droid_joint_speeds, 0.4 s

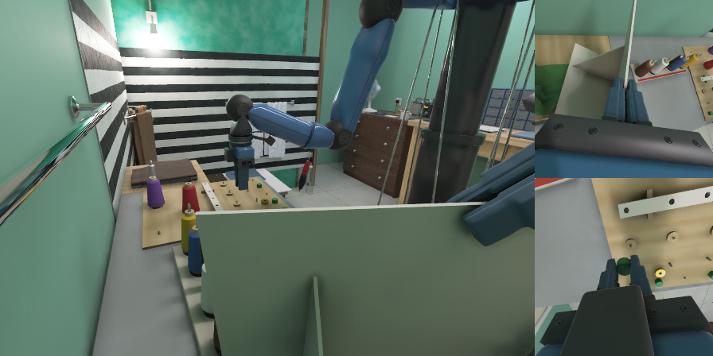R joints 31 10 103 -1 -113 -7, 425 -426 136, -1 -1 -100, -41 -91 1, 21. L joints 5 39 85 40 -95 147, 710 133 353, 41 -60 -69, -70 -69 18, 7. Torso joints 760. Base. Camera 937 132 443, -70 -62 -36, -67 74 2

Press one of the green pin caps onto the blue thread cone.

[-0.38, 0.44, -0.47, 0.00, 0.03, 0.38, 1.00, 0.00, 0.00, 0.00, 0.00, 0.00, 0.00, 1.00, 0.000, 0.000, 0.000, 0.000]
